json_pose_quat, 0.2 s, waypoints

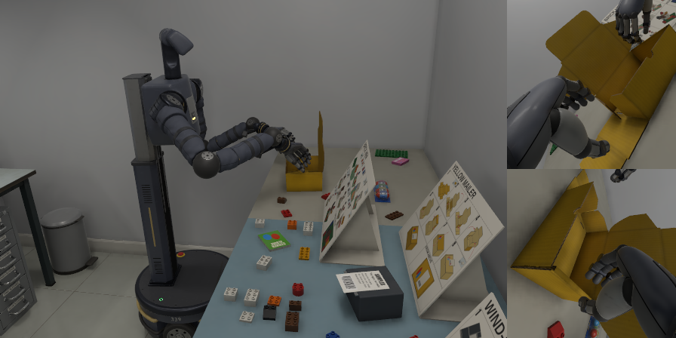R 597 -148 106, 59 -7 -81, 14 99 2, 29, tips 15 25 124, 21 69 125, 4 69 125, -13 69 122, -27 71 109. L 521 145 100, 57 -27 -78, -58 54 -61, 67, tips 15 -5 124, 21 -88 126, 4 -88 125, -13 -88 122, -28 -91 109. Base. Camera 550 -1775 726, -9 93 -36, 100 8 -5
{"right": {"position": [0.597, -0.148, 0.106], "rotation": [0.310, 0.068, 0.948, -0.013], "gripper": 0.029, "thumb": [0.015, 0.025, 0.124], "index": [0.021, 0.069, 0.125], "middle": [0.004, 0.069, 0.125], "ring": [-0.013, 0.069, 0.122], "little": [-0.027, 0.071, 0.109]}, "left": {"position": [0.521, 0.145, 0.100], "rotation": [0.212, -0.402, 0.853, -0.257], "gripper": 0.067, "thumb": [0.015, -0.005, 0.124], "index": [0.021, -0.088, 0.126], "middle": [0.004, -0.088, 0.125], "ring": [-0.013, -0.088, 0.122], "little": [-0.028, -0.091, 0.109]}, "base": [0.000, 0.000, 0.000]}

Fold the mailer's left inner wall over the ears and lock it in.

{"right": {"position": [0.591, -0.140, 0.114], "rotation": [0.279, 0.142, 0.950, 0.002], "index": [0.021, 0.070, 0.125], "little": [-0.027, 0.072, 0.109]}, "left": {"gripper": 0.068, "index": [0.021, -0.089, 0.126]}}
